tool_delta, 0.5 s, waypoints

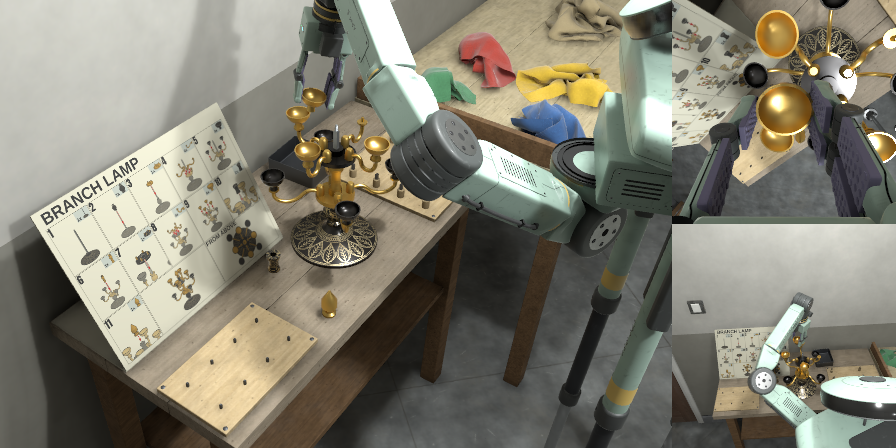R -26 653 1132, -19 98 5, 97 18 18, 42. Base. Camera 981, 1 64 77, 100 -2 0

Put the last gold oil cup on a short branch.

R545596513482489500490 B500500500
